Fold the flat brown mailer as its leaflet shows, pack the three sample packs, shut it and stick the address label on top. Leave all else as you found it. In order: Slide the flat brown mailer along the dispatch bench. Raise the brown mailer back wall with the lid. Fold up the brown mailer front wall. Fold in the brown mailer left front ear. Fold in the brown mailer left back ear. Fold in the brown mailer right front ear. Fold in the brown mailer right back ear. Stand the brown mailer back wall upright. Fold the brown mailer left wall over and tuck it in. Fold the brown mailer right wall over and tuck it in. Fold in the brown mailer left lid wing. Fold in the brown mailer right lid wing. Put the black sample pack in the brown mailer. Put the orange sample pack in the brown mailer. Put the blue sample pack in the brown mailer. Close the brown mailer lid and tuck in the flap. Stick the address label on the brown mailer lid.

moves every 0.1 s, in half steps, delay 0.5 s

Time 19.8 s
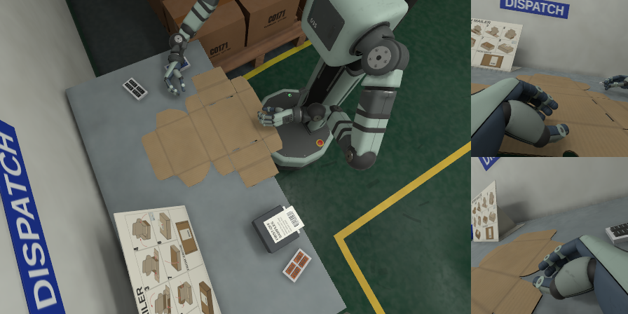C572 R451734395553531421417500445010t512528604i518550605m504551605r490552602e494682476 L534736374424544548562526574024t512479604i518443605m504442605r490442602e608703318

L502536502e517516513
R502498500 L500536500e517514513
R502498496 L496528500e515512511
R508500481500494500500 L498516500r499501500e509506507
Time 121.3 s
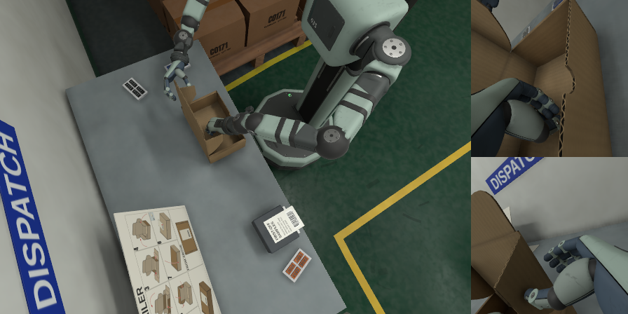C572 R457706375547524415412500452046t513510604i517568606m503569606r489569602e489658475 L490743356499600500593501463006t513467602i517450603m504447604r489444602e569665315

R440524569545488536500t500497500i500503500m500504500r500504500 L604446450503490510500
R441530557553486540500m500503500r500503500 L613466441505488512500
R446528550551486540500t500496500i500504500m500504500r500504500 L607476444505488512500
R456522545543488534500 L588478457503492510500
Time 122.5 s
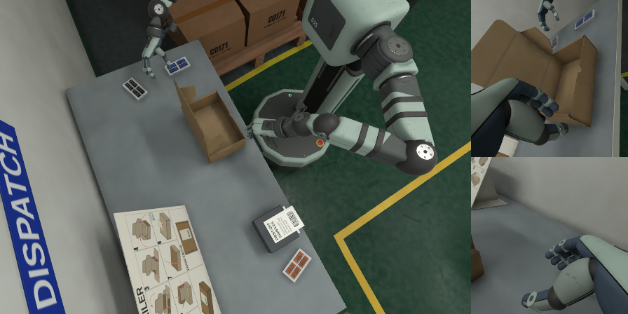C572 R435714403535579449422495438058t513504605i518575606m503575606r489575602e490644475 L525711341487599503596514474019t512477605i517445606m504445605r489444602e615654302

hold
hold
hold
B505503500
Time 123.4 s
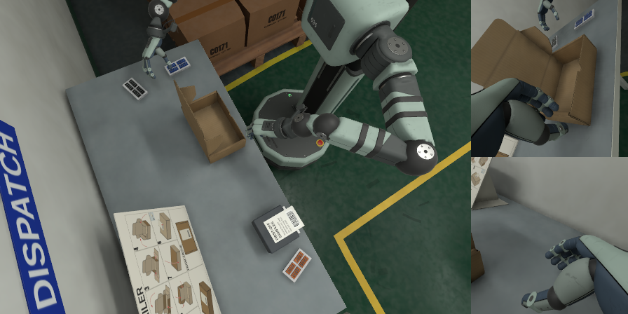C572 R435714403535579449422495438058t513504605i518575606m503575606r489576602e490644476 L525712340487599503596513474019t512477605i517445606m504445605r489444602e616654302

B530519500
B517510500
L507492513498500502500
hold
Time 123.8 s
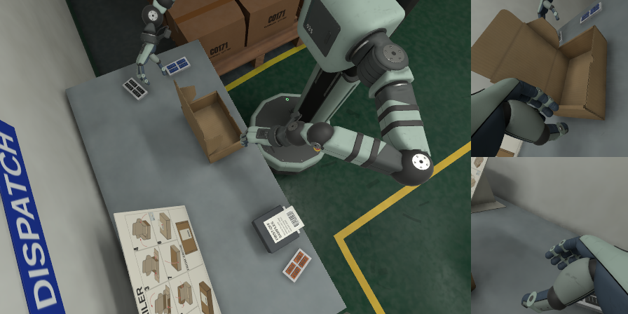C572 R429714393535579449422495438058t513504605i518575606m503575606r489576602e484644465 L519711331487599503596513474019t512477605i517445606m504445605r489444602e609654291

hold
hold
hold
hold
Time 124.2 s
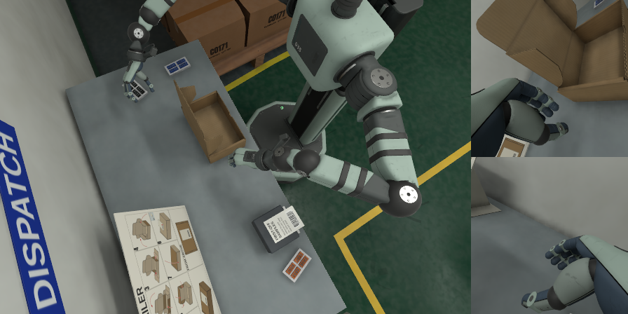C572 R421715378535579450422495438058t513504605i518575606m503575606r489576602e476643452 L511712316487599504596513475019t512477605i517445606m504445605r489444602e602654278

R504498500
hold
hold
hold
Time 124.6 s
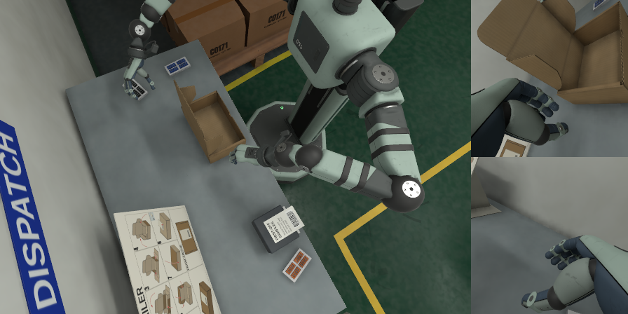C572 R422714380535579449422495438058t513504605i518575606m503575606r489576602e476644452 L511711318487599503596514475019t512477605i517445606m504445605r489444602e602654279

R480510524517496513500t500498500i500503500m500502500r500502500
R458522549536490529500t500497500
R445528564547488538500t500495500i500504500m500504500r500504500
R442532568551488540500t500497500i500502500r500502500
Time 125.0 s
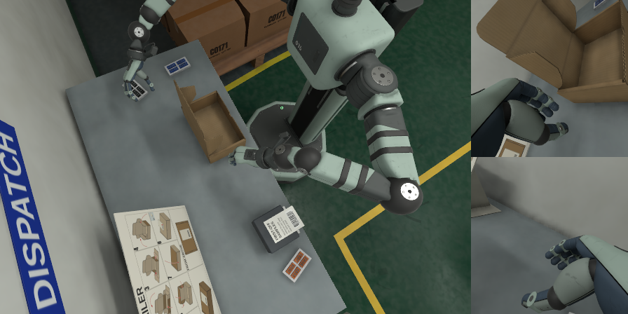C572 R422714379535579449422495438058t513504605i518575606m503575606r489576602e476643452 L511712317487599503596513475019t512477605i517445606m504445605r489444602e602654278

R444530566549488538500t500496500i500504500m500505500r500504500
R453526556543488534500
R473516534524494520500
R493504513507498507500
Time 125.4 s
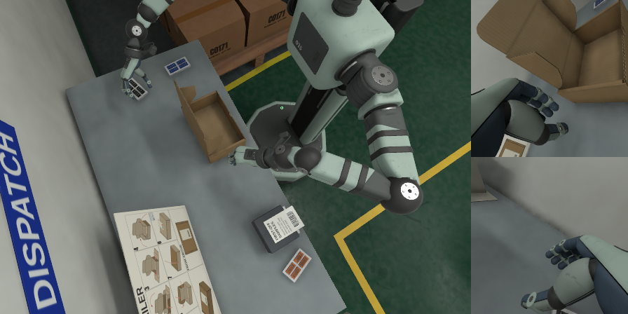C572 R417717385528588461424495435061t513502605i518577606m503576606r489577602e476642450 L511712317487599503596513475019t512477605i517445606m504445605r489444602e602654278

R502498504502500502500
hold
hold
hold
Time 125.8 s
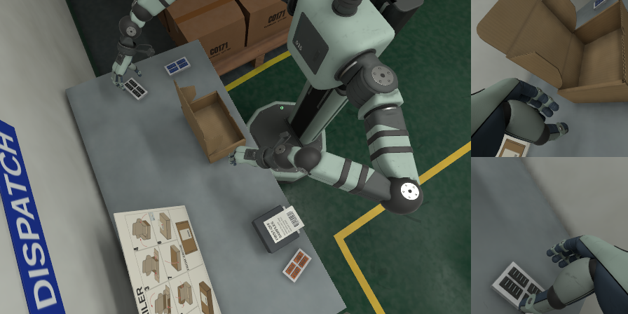C572 R404725399503600496432500427071t512498605i518581606m503581606r489581602e476642441 L511712317487599503596513475019t512477605i517445606m504445605r489444602e602654278

hold
R502500502
R500500502
hold
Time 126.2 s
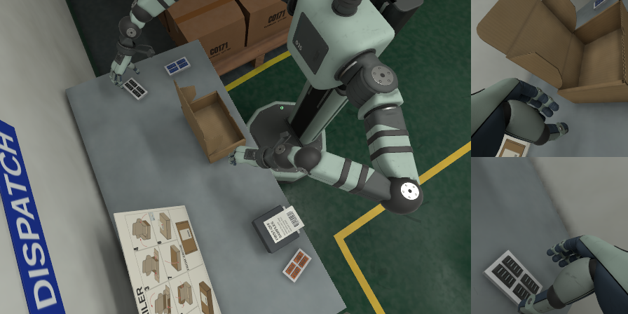C572 R402725401500600500432500426072t512497605i518582606m503582606r489582602e477642441 L511712317487599503596513475019t512477605i517445606m504445605r489444602e602654278

hold
hold
R502522500
R502544498
R502556498
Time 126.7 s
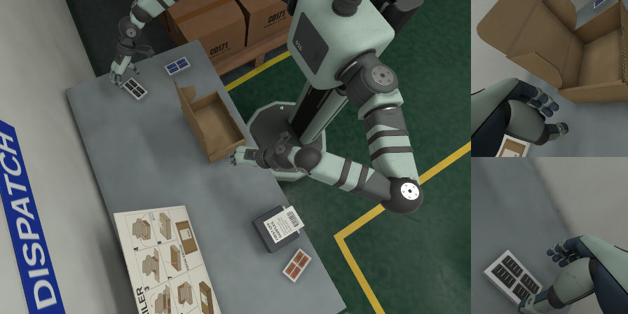C572 R402725401500600500432500426072t512497605i518582606m503582606r489582602e476642440 L511712317487599503596513475019t512477605i517445606m504445605r489444602e602654278

R502556498t500501500i500499500m500499500r500498500
R502544500t500504500i500496500m500496500r500497500
R502524502i500499501m500499500r500496500
R504510502t500499500i500501500r500499500
R504504500t500501500i500498500m500497500r500497500
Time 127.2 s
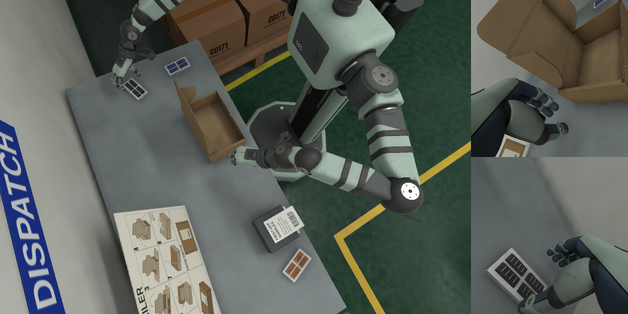C572 R402730401500600500432500426072t512497605i518582606m503582606r489582602e476647440 L511712317487599503596513475019t512477605i517445606m504445605r489444602e602654278

Rt500505500i500493499m500493500r500494500
R502502502t500509500i500491500m500490500r500490500
Rt500510500i500491500m500490500r500495500
R504500502t500509500i500496500m500495500r500495500
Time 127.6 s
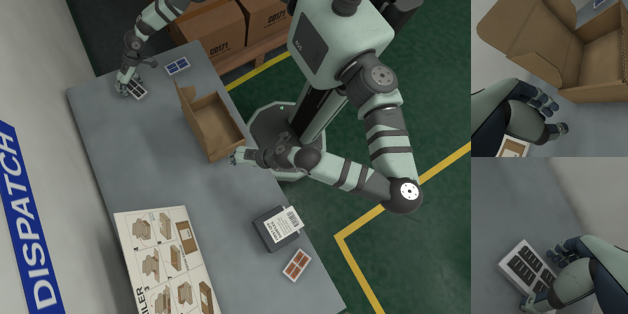C572 R402740401500600500432500426067t513500605i518579606m503580606r489579602e475655439 L511712317487599503596513475019t512477605i517445606m504445605r489444602e602654278

R504500500t500496500i500498500m500495500r500496500
Rt500502500m500498500r500495500
Rt500511499i500495499m500496499r500499500
R502502502t501521498i500492499m501496499r500499500
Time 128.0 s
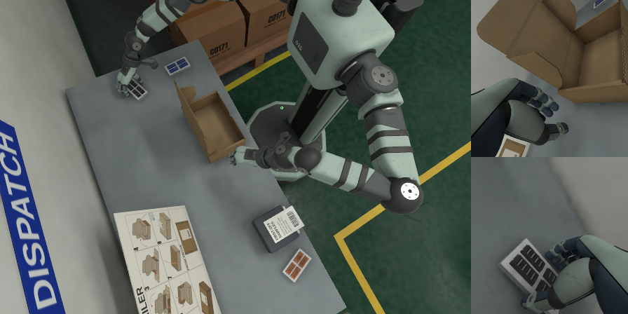C572 R402741400500600500432500427057t513504605i518574606m503574606r489573602e475656439 L511712317487599503596513475019t512477605i517445606m504445605r489444602e602654278

Rr500498500
Rt501520497i500490499m500493499
hold
hold
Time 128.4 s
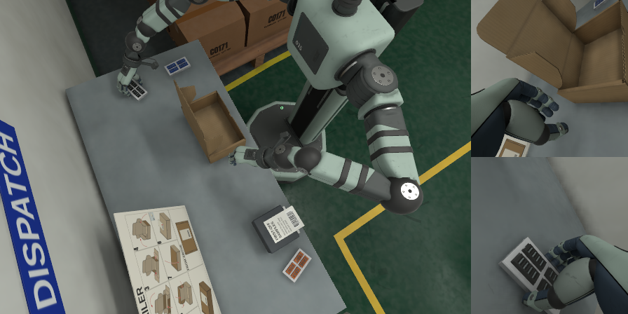C572 R402741400500600500432500426052t513505605i518570606m503569606r489568602e475657439 L511712317487599503596513475019t512477605i517445606m504445605r489444602e602654278

Rt500519497
hold
R504498502
R502484500
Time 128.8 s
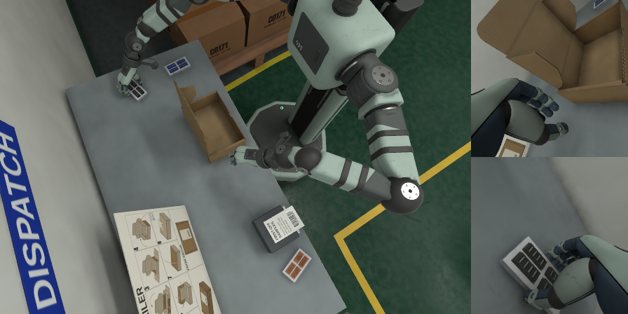C572 R402741401500600500432500427048t513508605i518569605m503569605r489569602e475657439 L511712317487599503596513475019t512477605i517445606m504445605r489444602e602654278

R502468500
R505450514
R509438537
R513438565
R515446586
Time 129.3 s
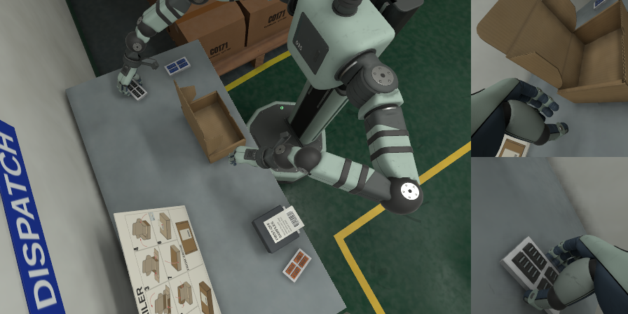C572 R402741400500600500432500426048t513508604i518569605m503569605r489569602e475657439 L511712317487599503596513475019t512477605i517445606m504445605r489444602e602654278

R515456584
R513464567
R509480539
R505492512500502498500t499519498m501493499r501497499
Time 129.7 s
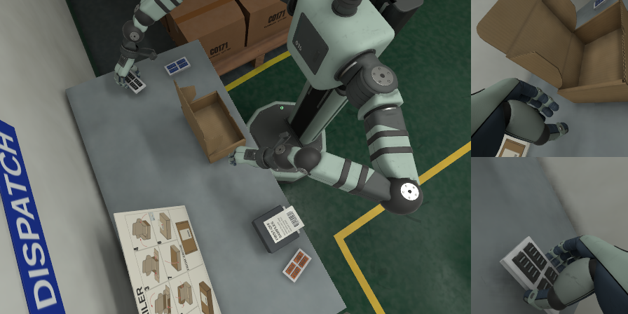C572 R403730405500600500432500426048t513508604i518569605m503569605r489569602e476647441 L511712317487599503596513475019t512477605i517445606m504445605r489444602e602654278

hold
R500498498500500500500
hold
B500501500
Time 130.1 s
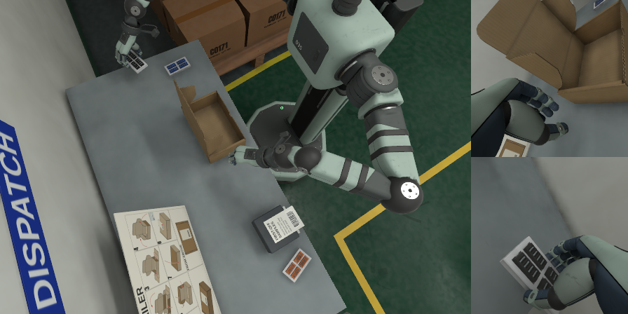C572 R405722421499600500432500426048t513508604i518569605m503569605r489569602e478635452 L511711317487599503596513475019t512477605i517445606m504445605r489444602e602654278

B496507500
R504498500 B489519500
B482532500
B477543500
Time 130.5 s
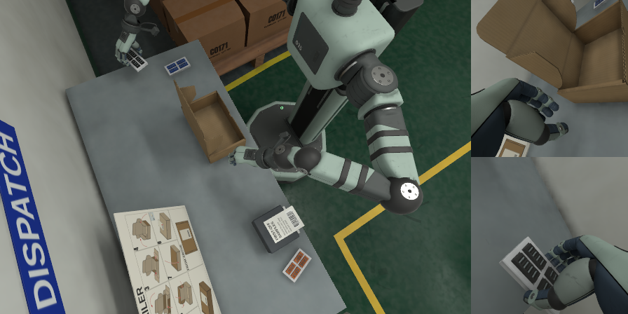C572 R405722422500600500432500427048t513508605i518568605m504568605r490568602e478634453 L511712317487599503596513475019t512477605i517445606m504445605r489444602e602654278

B474549500
B473551500
B474548500
B478541499
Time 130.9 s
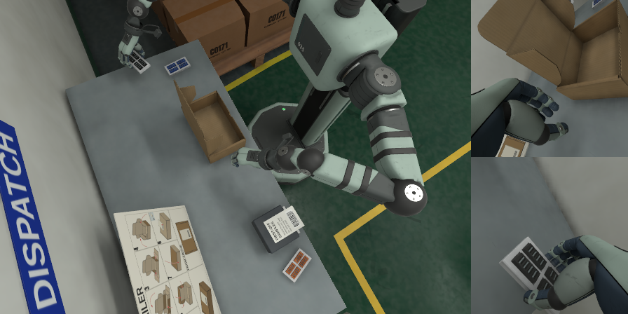C572 R409723419501600500432500427048t513508605i518568605m504568605r490568602e482634451 L515712315488599502596513474019t512477605i517445606m504445605r489444602e605654276

B483531499
B490518500
hold
hold
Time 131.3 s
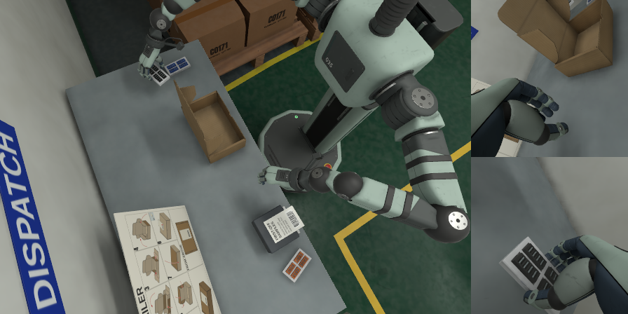C572 R431721404500600500432500427048t513508605i518568605m504568605r490568602e501634437 L536712300487599503596514475019t512477605i517445606m504445605r489444602e624654263

hold
hold
hold
hold
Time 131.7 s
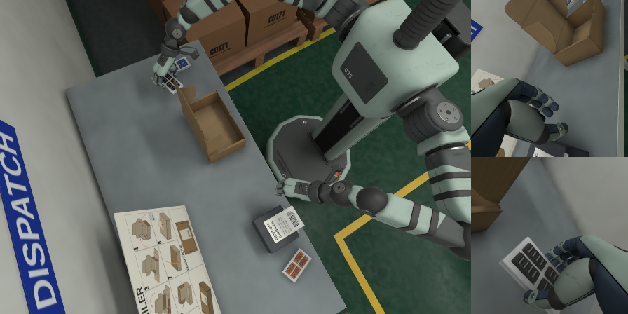C572 R442721397500600500432500427048t513508605i518568605m504568605r490568602e514635429 L547712292487599503596514475019t512477605i517445606m504445605r489444602e637654254

hold
hold
hold
hold
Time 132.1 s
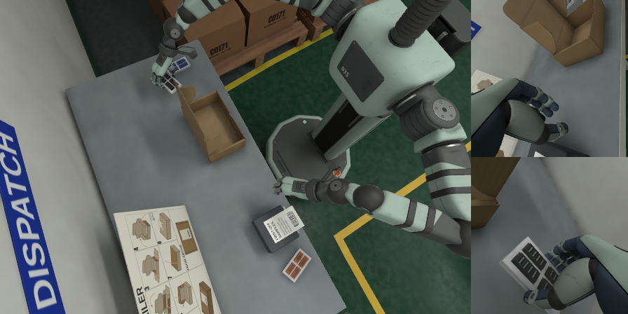C572 R440722398501600500432500427048t513508605i518568605m504568605r490568602e513634429 L546712293487599503596513474019t512477605i517445606m504445605r489444602e637654254

R528494500 L507498487500502500500t500502500i501498500m500498501r500498500
R554492496 L512498471500504500500t500501500i501499500m500499501r500499500
R579488494 L517500459498506500500t500504500i500496500m500496500r500496500
R593486492 L518502453498506498500t500501500i500499500m500500499r501500500
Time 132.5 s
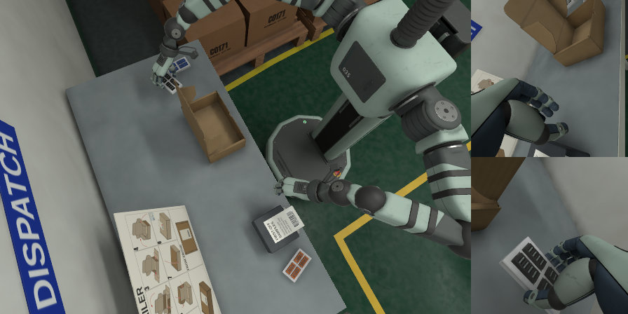C572 R440722398500600500432500427048t513508605i518568605m504568605r490568602e514634429 L546712293487599503596513475019t512477605i517445606m504445605r489444602e637654254

R597486490500502500500 L516502447498506498500t500503500i500497500m500497500r500497500
R595486486500504498500 L517504445498508498500t501500500i500500499m500499500r500500501
R594488478500508498500 L517506443498510498500t500504500i500496500m500496500r500496500
R591490467500510500500t501520497r500498500 L517506439498512496500t500501500i500499500m499500500r500499500
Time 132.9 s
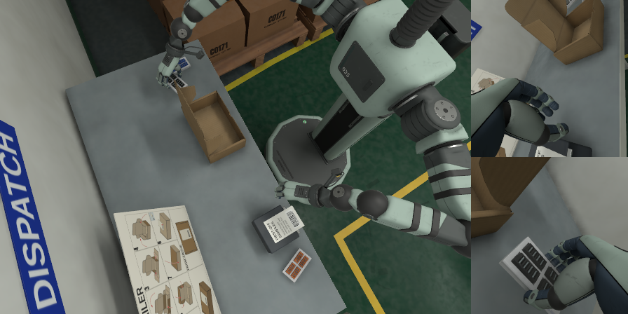C572 R448721397500600500432500427048t513508605i518568605m504568605r490568602e515629429 L548712289487599503595513473021t512478605i518444606m504443606r489443602e639654254

R580494452500512500500 L517506439498514496500t500504500i500496500m500497500r500497500
R567496435500514498500 L517506439498514496500t500501500i500499500m500499500r500499500
R549500422500516498500 L515504437498516496500t500504500i500496500m500496500r500496500
R531502414500518500500 L513506437498516496500t500501500i500499500m500499500r500499500
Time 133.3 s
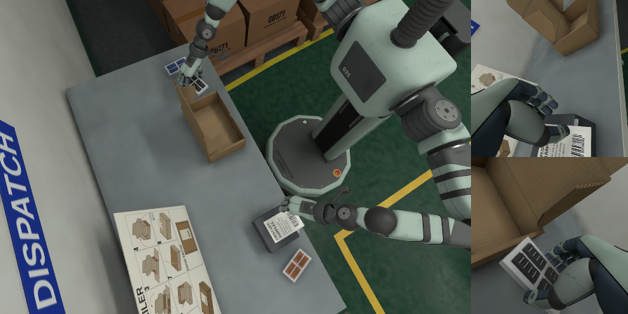C572 R468718394500600500430500428048t513508605i518568605m504568605r490568602e522615429 L551713277489599502594511467026t513480605i518442605m504441605r490441603e645654255

R513504409500518500500 L513510439496516494500t500504500i500497500m500496500r500497500
R499502410500520500500 L513510441496518494500t500501500i500499500m500499500r500499500
R494500421500518500500 L511512441496518496500t500504500i500496500m500496500r500496500
R493500441500514500500 L511518443496516496500t500501500i500499500m500499500r500499500
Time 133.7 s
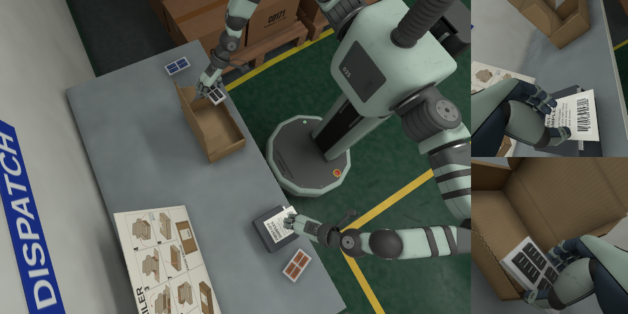C572 R485717382500600500423500436048t513508604i518568605m504568606r490569602e528607421 L555714263492600503590508457032t512483605i518438605m503439605r490438602e646654255

R496500470 L511526445496514496500t500504500i500496500m500496500r500496500
R499498492 L510532447498510498500t500501500i500499500m500499500r500499500e446506498
L512534455498508498500t500504500i500496500m500496500r500496500e448512500
R502498504500500502500 L511532463498506498500t501507500i500494500m500494500r500494500e450514502
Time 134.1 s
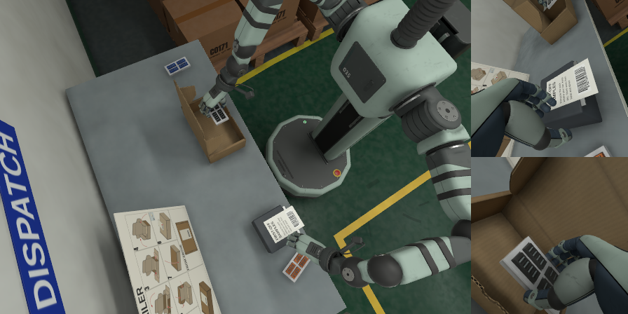C572 R487718362500600500415500447048t513508604i518568605m504568606r490569602e532608403 L557717249496600502584504445037t512485605i518436605m503435605r490435602e641653254

L506518478t501510500i500491500m500491500r500491500e466510503
Lt500511500i500489500m500490500r500489500e486502501
Lt500509500i500491500m500491500r500491500
hold
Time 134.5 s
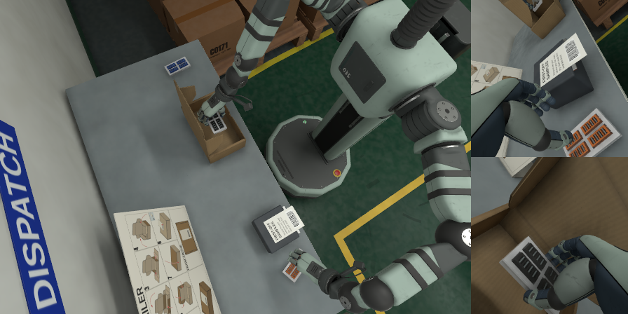C572 R486718356501600500413501451048t513508604i518568605m504568606r490569602e533609395 L560723236499600501578501438043t512488605i518433605m503432605r490432602e631652254

hold
hold
L500498504
R498498504 L500498506
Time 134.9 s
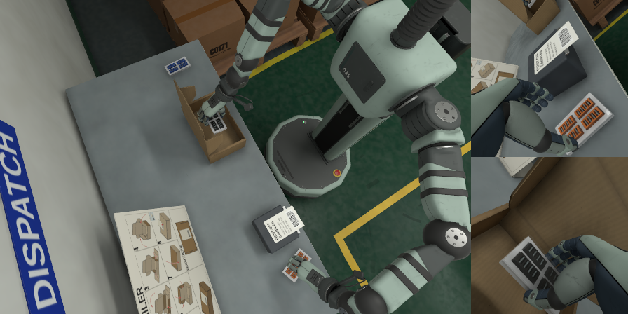C572 R486718356500600500413500451048t513508604i518568605m504568606r490569602e534609395 L561727232500600500577501436065t513499605i518421606m503422605r489421603e625654254

hold
hold
hold
L500520502500502500500
L500542502
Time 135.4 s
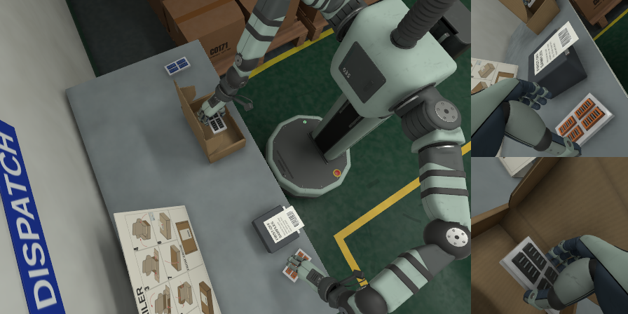C572 R486718356500600500413500451048t513508604i518568605m504568606r490569602e534609395 L561727232500600500577500436072t513503605i518418605m503418605r489418603e625654254

L500554502500502500500
L500556502i500501500m500501500r500501500
L502542504t500497500i500504500m500504500r500504500
L504526504i500504500m500505500
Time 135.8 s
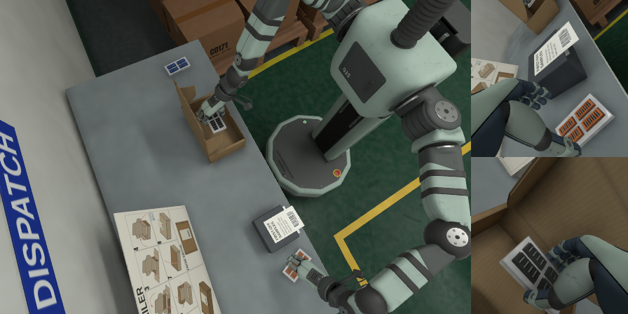C572 R486718356500600500413500451048t513508604i518568605m504568606r490569602e533609395 L561727232500600500577500436072t513503605i518418605m503418605r489418603e625654254

L502510504t500497500i500504500m500505500r500504500
L500502502t500496500i500505500m500505500r500505500
L500502502t500493500i500508500m500507500r500508500
Lt500491500i500510500r500510500
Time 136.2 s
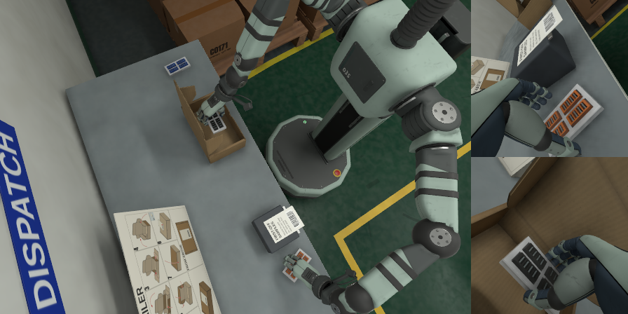C572 R486718356500600500413500451048t513508604i518568605m504568606r490569602e533609395 L561739232500600501576500435072t513503605i518419606m503419605r489418602e622659255

Lt500491500i500504500m500505500r500504500
L504500502t500493500m500505500r500504500
Lt500499500i500502500m500501500r500501500
L502500504t500492499i500507499m500502499
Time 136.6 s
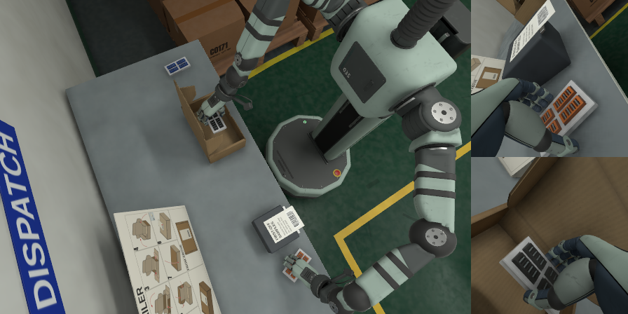C572 R486718356500600500413500451048t513508604i518568605m504568606r490569602e533609395 L560742232500600500576501435060t513498605i518425606m503425605r490424602e621661255

L502502504t501484498i499511499m500504499r500503499
Lt501483498m500505499
Lt501481498i500512499m500507500
Lr500503500
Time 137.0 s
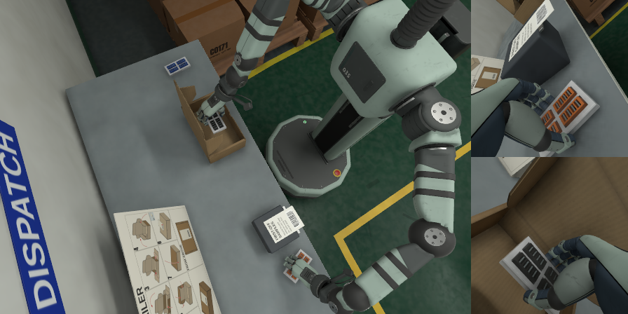C572 R486718356500600500413500451048t513508604i518568605m504568606r490569602e533609395 L561742232500600500576501435050t513493605i518430606m503430606r489430603e621661255

Lm500507499
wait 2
L502486502
L502472502
L502464502
L502464504
L502476504
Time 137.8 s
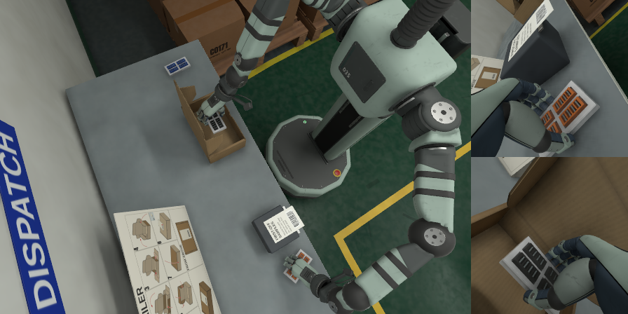C572 R486718356500600500413500451048t513508604i518568605m504568606r490569602e533609395 L560742232500600500576501435048t513492605i518432605m503432605r489431602e621661255

hold
hold
hold
R502522502
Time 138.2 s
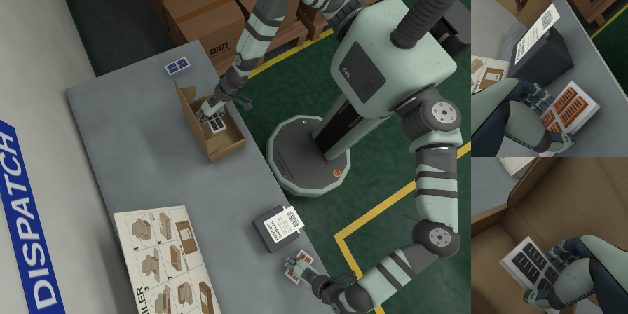C572 R486718356500600500413500451048t513508604i518568605m504568606r490569602e534609395 L561738232500600500576500435048t513492605i518432605m503432605r489432602e622659255

R502546504t499519497m500493498
R502562504
R500568502
R502564502
